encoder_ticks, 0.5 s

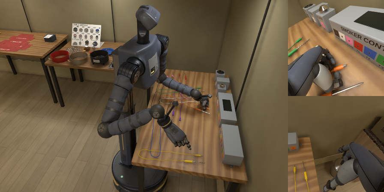R joints -8 46 18 132 43 -83 51, 441 -351 1143, 14 31 -94, 91 -42 0, 72, tips 15 -12 123, 15 106 124, 6 44 74, -10 40 66, -22 39 59. L joints -5 11 -9 95 -30 -76 108, 453 332 856, 34 -3 -94, -9 -100 0, 12, tips 17 -28 106, 17 -66 108, 6 -43 74, -10 -40 66, -21 -39 59. Torso joints 891. Base. Camera 622 -1138 2032, -36 71 -60, 90 44 -1
1954,2576,2255,3554,2540,1103,2628,72,15,-12,123,15,106,124,6,44,74,-10,40,66,-22,39,59,1987,2175,1942,3127,1708,1187,3275,12,17,-28,106,17,-66,108,6,-43,74,-10,-40,66,-21,-39,59,891,0,0,2048

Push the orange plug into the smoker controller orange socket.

1955,2577,2254,3554,2541,1103,2628,72,15,-12,123,16,106,124,6,44,74,-10,40,66,-22,39,59,1996,2193,1918,3101,1718,1194,3306,12,17,-28,106,17,-66,108,6,-43,74,-10,-40,66,-21,-39,59,891,0,0,2048
